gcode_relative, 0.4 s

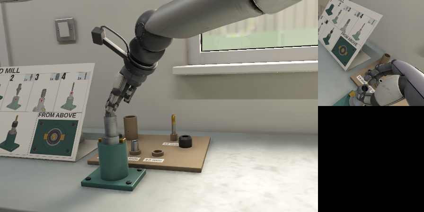R 423 -120 958, -10 49 -86, 98 21 0, 22, tips 13 22 105, 20 56 105, 6 58 105, -8 36 47. Base. Camera -113 -314 1051, 97 16 -17, 16 -99 -4

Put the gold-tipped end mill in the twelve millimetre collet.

G91 G1 X26.7 Y-18.4 Z31.2 A-1.7 B-0.3 C-7.0 S31.4
M100 (thumb) 0.0 -1.9 -0.1
M100 (index) 0.0 2.0 -0.1
M100 (middle) 0.0 1.1 -0.1
M100 (ring) 0.1 -1.7 6.2
